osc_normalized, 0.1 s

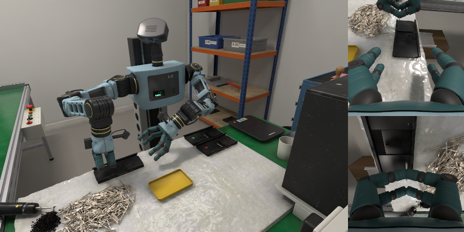R 489 -449 43, 0 -11 -99, 100 -1 0, 0, tips 19 -3 108, 19 5 108, -19 6 109, -19 -5 109. L 473 -275 54, -5 -87 -50, -100 3 6, 92, tips 19 54 131, 19 -54 131, -19 -54 131, -19 54 131. Camera 1089 -515 493, -78 46 -43, 52 85 -4

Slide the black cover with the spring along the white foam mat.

[0.000, 0.000, 0.000, 0.000, 0.000, 0.000, 1.00, 0.000, 0.000, 0.000, 0.000, 0.000, 0.000, 0.000, 0.000, 0.000, 0.000, 0.000, 0.000, 0.001, -0.003, -0.001, 0.000, 0.000, 0.000, -0.64, 0.000, 0.000, 0.000, 0.000, 0.000, 0.000, 0.000, 0.000, 0.000, 0.000, 0.000, 0.000]
